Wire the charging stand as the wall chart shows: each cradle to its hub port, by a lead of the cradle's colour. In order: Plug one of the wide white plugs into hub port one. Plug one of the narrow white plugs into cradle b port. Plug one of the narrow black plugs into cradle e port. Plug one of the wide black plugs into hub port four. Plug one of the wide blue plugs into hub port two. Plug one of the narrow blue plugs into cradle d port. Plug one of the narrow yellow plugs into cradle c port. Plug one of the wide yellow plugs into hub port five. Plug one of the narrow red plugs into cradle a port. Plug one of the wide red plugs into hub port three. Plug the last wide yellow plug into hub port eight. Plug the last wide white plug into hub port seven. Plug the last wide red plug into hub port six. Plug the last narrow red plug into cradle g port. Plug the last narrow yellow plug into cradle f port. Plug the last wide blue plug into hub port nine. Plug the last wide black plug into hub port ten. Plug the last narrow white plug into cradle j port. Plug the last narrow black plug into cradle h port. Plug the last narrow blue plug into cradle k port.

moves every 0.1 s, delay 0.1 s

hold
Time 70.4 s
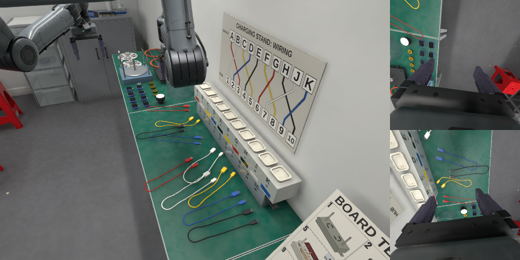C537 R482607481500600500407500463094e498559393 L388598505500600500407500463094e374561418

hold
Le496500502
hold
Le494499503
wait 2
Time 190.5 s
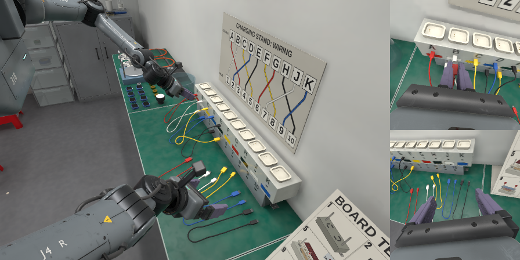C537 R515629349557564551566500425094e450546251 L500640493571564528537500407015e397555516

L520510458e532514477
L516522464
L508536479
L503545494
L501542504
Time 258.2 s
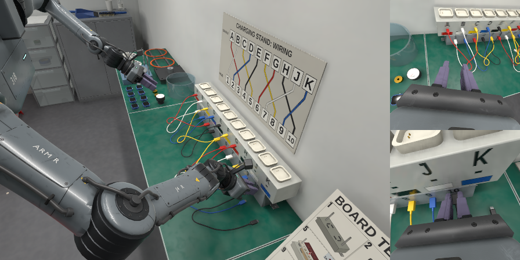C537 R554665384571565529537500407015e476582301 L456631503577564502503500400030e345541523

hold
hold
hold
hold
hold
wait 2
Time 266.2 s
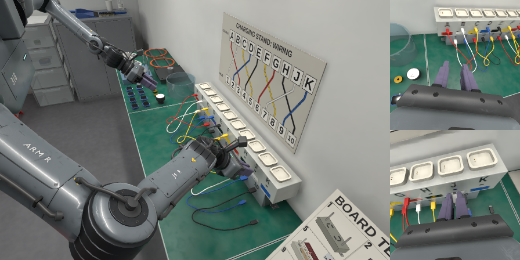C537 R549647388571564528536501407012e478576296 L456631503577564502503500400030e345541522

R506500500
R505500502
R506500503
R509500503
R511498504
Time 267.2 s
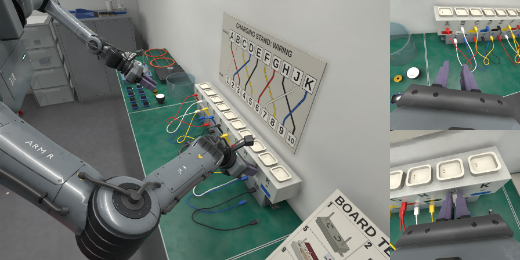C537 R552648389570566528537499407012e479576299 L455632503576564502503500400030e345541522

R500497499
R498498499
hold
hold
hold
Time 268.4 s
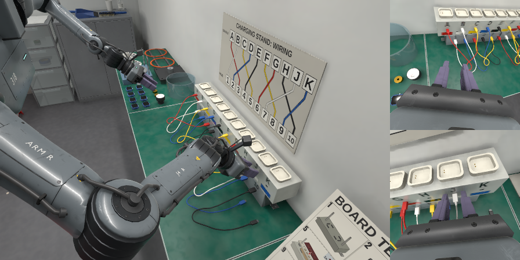C537 R552647389571565528537500407030e478576298 L456631503577564502503500400030e345541522

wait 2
R489492496
R479484491
R476484482
R477487475
R483494466
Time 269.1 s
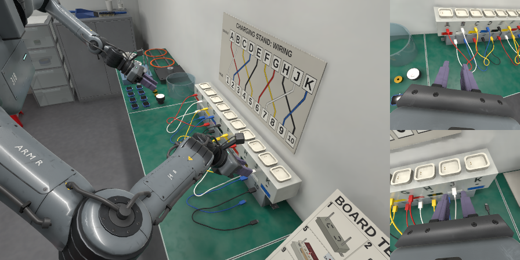C537 R545642384571565528537500407030e476573290 L456631503577564502503500400030e345541522

R489502459
R492513459
R493522462
R493530467
R494532471
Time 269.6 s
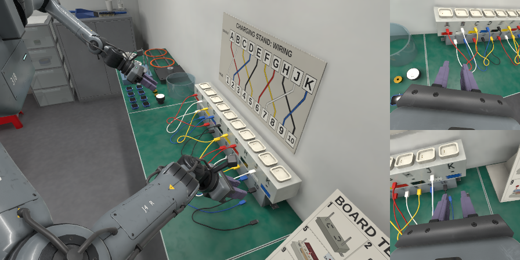C537 R538645363571565528537500407030e468568274 L456631503577564502503500400030e345541522

R496528476
R497522482
R499512491
hold
R500500500
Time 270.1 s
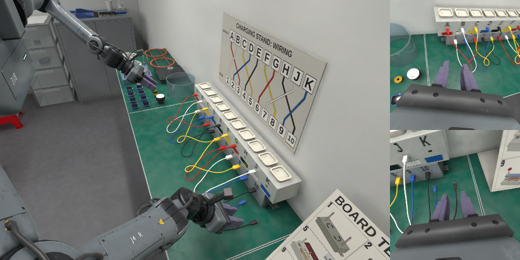C537 R536658352571565528537500407030e464570271 L456631503577564502503500400030e345541522

hold
R501500501500500500491
R511502505
R522504509e511504514
R528507512
R529510512
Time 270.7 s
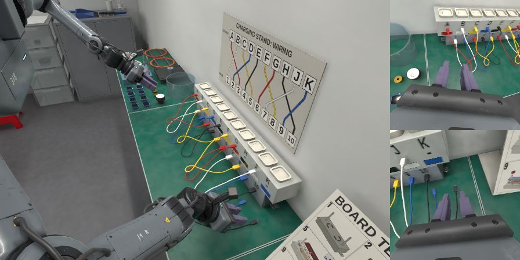C537 R541659354571564528537500407020e467571274 L456632503577564503503500400030e345541522

R522516509
R515520506
R509521503
R505518502
R501515500
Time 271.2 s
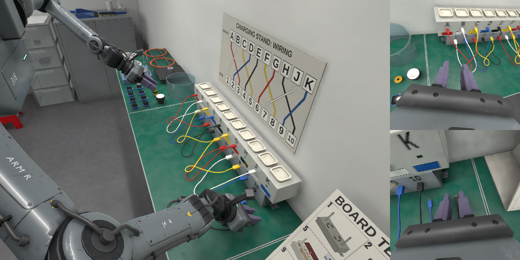C537 R552668359571565528537500407021e471578285 L456631503577564503503500400030e345541522

R500511500
R500505500
hold
hold
R500500500500500499479
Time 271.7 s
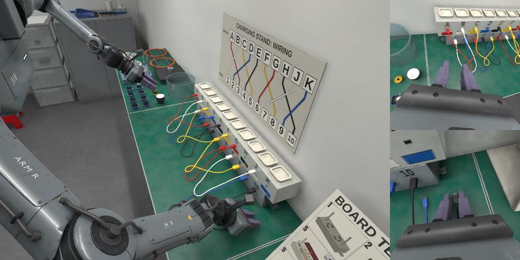C537 R553673359571565528537500407021e471580288 L456631503577564502503500400030e345541522

hold
hold
hold
hold
hold
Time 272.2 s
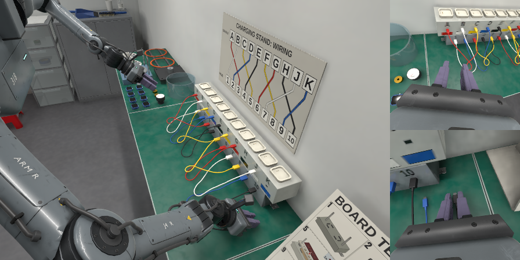C537 R553673359572564528537499407012e471580288 L456631503577564502503500400030e345541522

hold
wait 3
R500487500
R500472500
R500461502
R498456508
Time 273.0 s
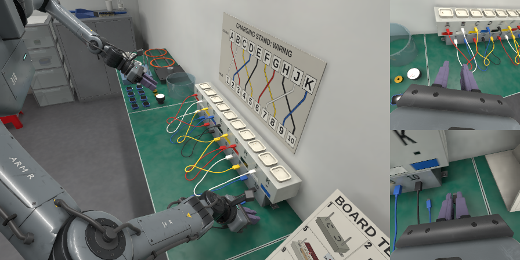C537 R552667359572564528537500407012e471577285 L456631503577564502503500400030e345541523

R495456518
R493460526500500501500
R492464533
R491471538e511497514
R488484544e512504523
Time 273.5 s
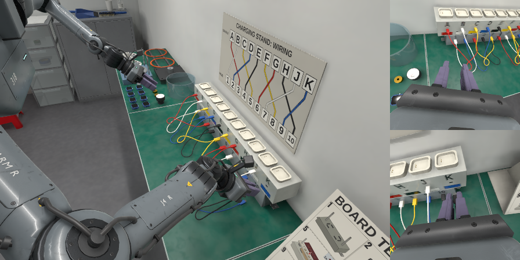C537 R549644370571564528537500407012e473570281 L456631503577564502503500400030e345541522

R487495547e512511530
R486500549
R487501547
R491507538
R495514527
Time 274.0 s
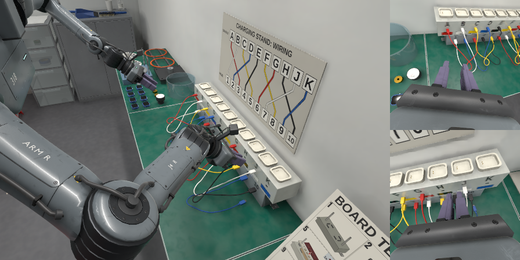C537 R542640395571564528537500407012e479575298 L456632503577564503503500400030e345541522

R502515515
R508512507
R507505502
R502501501
R500500500
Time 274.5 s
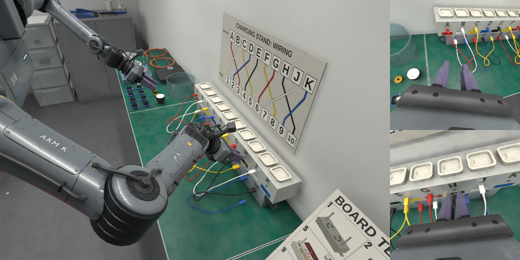C537 R543646404571564528537500407012e480579307 L456631503577564503503500400030e345541522

hold
hold
R503501500
R505501501501501500500
R505500502
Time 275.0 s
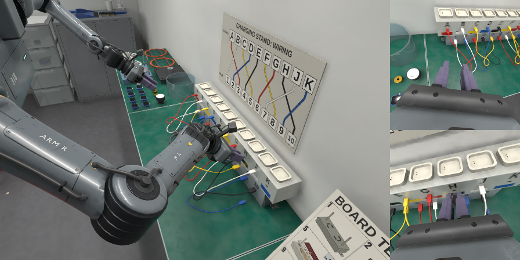C537 R544647404571564528537500407012e480579307 L456632503577564502503500400030e345541522

R505500502500500500500
R506500503
R509500503
R511499504
R513497505
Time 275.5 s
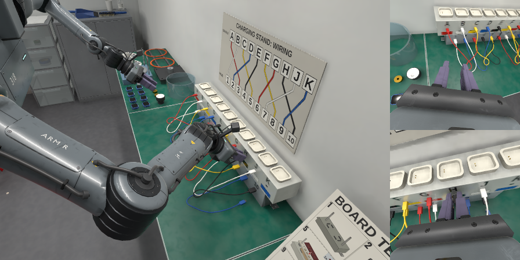C537 R546647405571565528537500407012e480579309 L456632503576564502503500400030e345541522

R512497504
hold
R506497502
R502497500
R500497499
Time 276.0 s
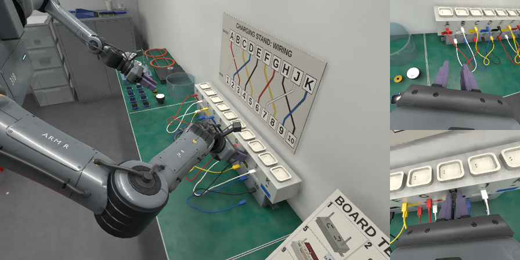C537 R546647405570565528537500407012e480579310 L456632503576564502503500400030e345541522

R498498499
hold
hold
hold
R498499499500500500518
hold
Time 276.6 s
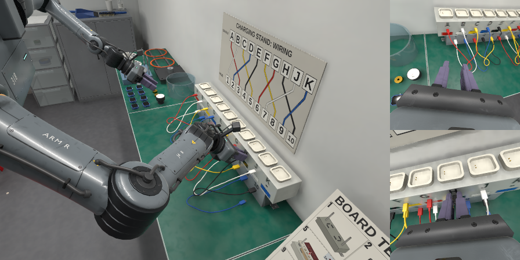C537 R546647405571564528537501407012e480579309 L456631503577564503503500400030e345541522

hold
hold
hold
hold
hold
hold
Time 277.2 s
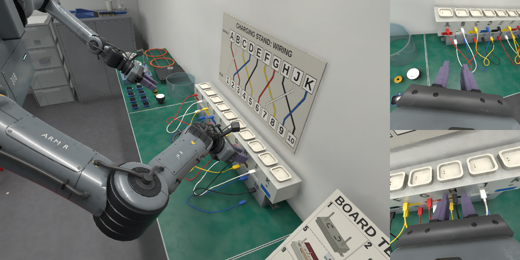C537 R546646405571564528537500407030e480579309 L456631503577564502503500400030e345541522

R487491496
R475482489
R472484477
R473489467499498500500
R476496458500497500500
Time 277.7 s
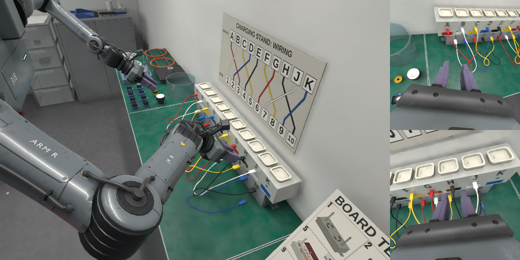C537 R536640398571564529537500407030e479577300 L456631503577564502503500400030e345541522

R480501452500497500500
R481503449500497500500
R483503452500496500500
R486506461500496500500
R490509473500497500500
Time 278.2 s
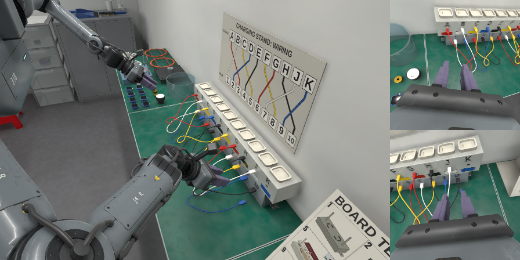C537 R526640371569564533543500410030e470567275 L456632503577564502503500400030e345541522

R495506487500498500500
R499502496
hold
hold
R512506506500499500489
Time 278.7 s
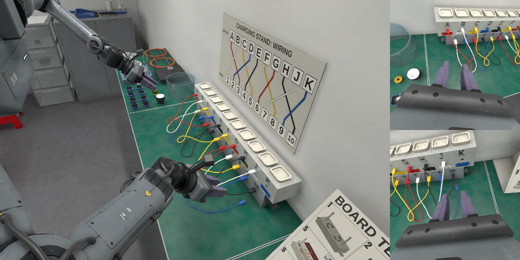C537 R524643366568564535545500411030e466564270 L456631503577564502503500400030e345541522

R523512511
R523518512500499500500
R516525508499499500500
R510530504
R507531503500499500500
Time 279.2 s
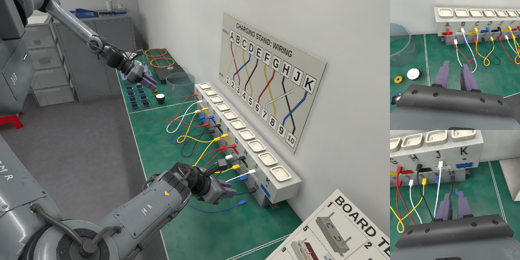C537 R533653371568564536547500412019e470570277 L456631503577564503503500400030e345541523

R507530503
R507530502
R506528502
R505524502
R506518503
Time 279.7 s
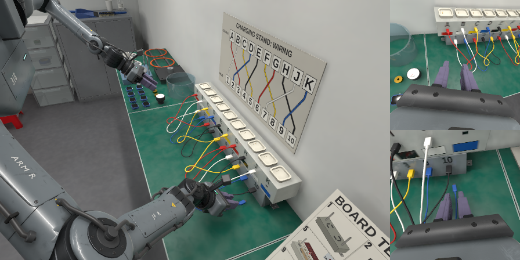C537 R537669372567564537548500412019e471578286 L456631503577564503503500400030e345541523

R508511504
R512504506e506501512
R516501507
R516501508
R513501507
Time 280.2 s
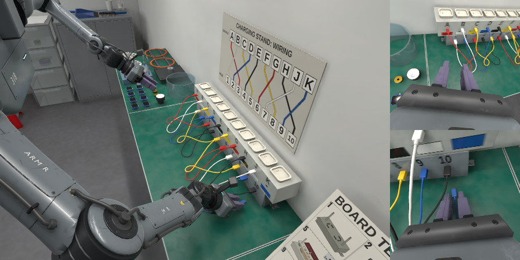C537 R543673376567564536548500412019e472581293 L456631503577564502503500400030e345541523

R507501504
hold
hold
R501501500500500500500
R500500500
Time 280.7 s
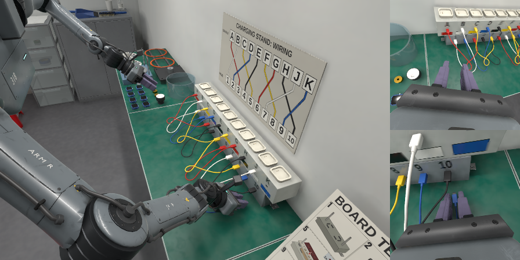C537 R546674377567564537548500412019e473582296 L456632503577564502503500400030e345541523

R500500500500500500482
hold
hold
hold
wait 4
R491495495
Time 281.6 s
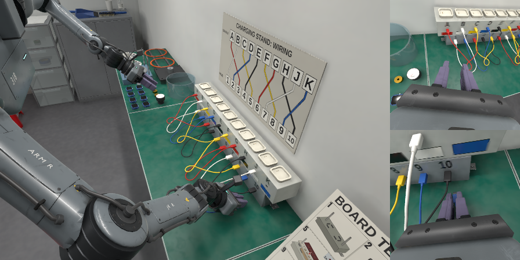C537 R546674377567564537548500412012e473582296 L456631503577564502503500400030e345541523

R483488491
R488478489500501500500
R499469491500503500500
R514460493500505500500
R523458495500506500500
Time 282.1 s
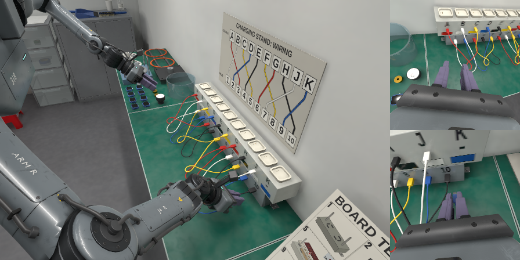C537 R542662372568564534545500411012e472577287 L456631503577564502503500400030e345541522

R525463496500506500500
R522471497500505500500
R517485500500503500500
R514496502500502500500
R508500503
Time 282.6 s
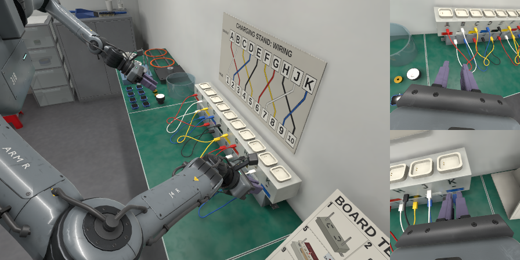C537 R554647371571564528537500407012e475570285 L456632503577564502503500400030e345541523

R503500501
hold
hold
R502500501
R504500501
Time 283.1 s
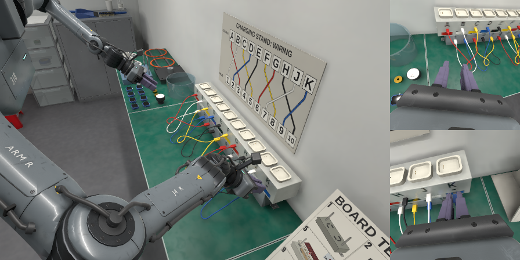C537 R555647372571564528536500407012e476571287 L456631503577564502503500400030e345541523

R505499502
R505499502
R506500503
R509500503
R511499504
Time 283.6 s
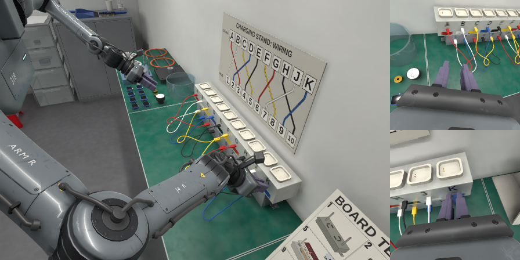C537 R558647373571565528537500407012e477571288 L456632503576564502503500400030e345541523

R513498504
R513497503
R510497502
R506497501
R502497500
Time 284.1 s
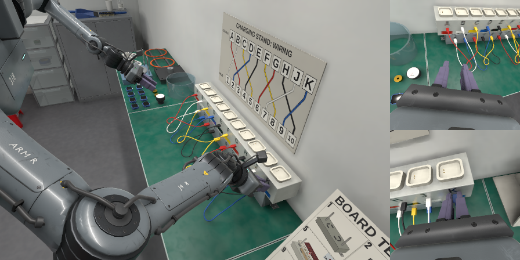C537 R559648373570566528537500407012e477571290 L455632503576564502503500400030e345541523

R500497499
R498497499
R498498499
hold
hold
R498499499500500500518
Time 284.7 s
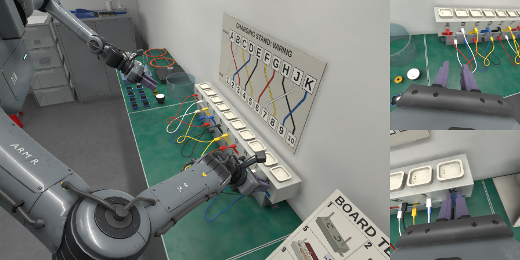C537 R559647373571564528537500407012e477571289 L456631503577564503503500400030e345541523

hold
hold
hold
R499500499
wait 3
R489492496
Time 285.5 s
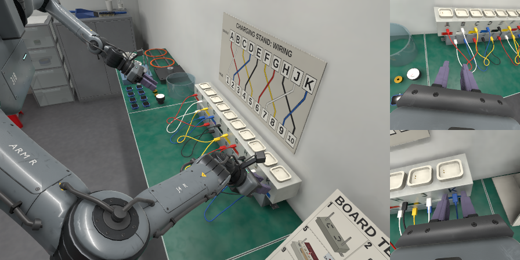C537 R558647373571564528537500407030e477571288 L456631503577564502503500400030e345541523

R477484493
R469482494
R465484501
R461488511e496495491
R459492518
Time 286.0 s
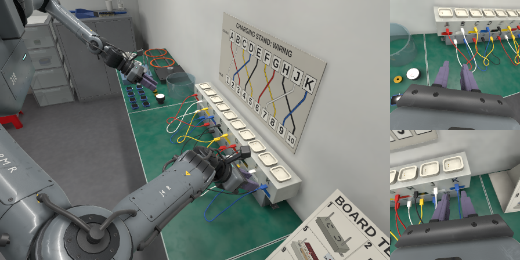C537 R545639371571564528537500407030e473567280 L456632503577564502503500400030e345541523

R458494522
R457495523
R458494523
R460494521
R466495518
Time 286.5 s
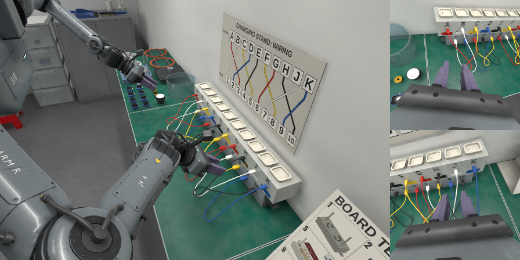C537 R522636382571564528537500407030e473570282 L456632503577564502503500400030e345541523

R475496513
R487498507
hold
R500500500
hold
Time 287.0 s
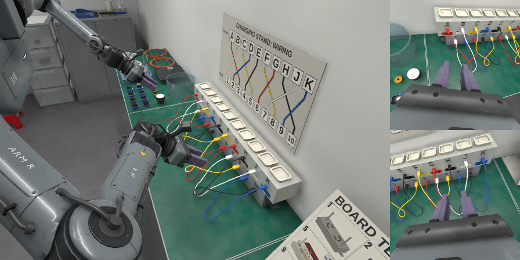C537 R510634387571564528536500407030e475572285 L456631503577564502503500400030e345541523

hold
hold
hold
hold
hold
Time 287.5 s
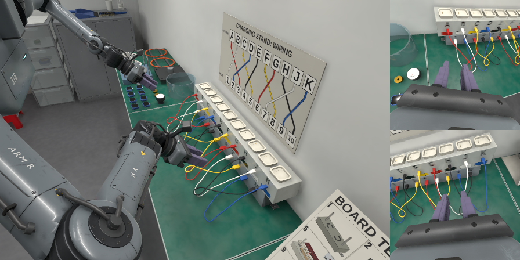C537 R510634387571564528537500407030e475572285 L456631503577564502503500400030e345541523

hold
hold
hold
hold
hold
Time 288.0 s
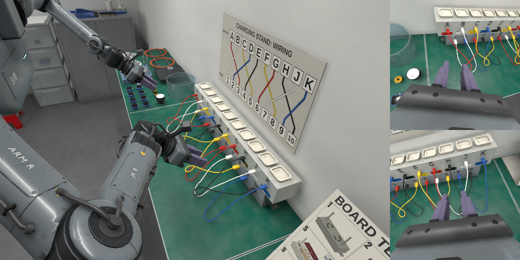C537 R510634387571564528537500407030e475572285 L456631503577564502503500400030e345541523

done
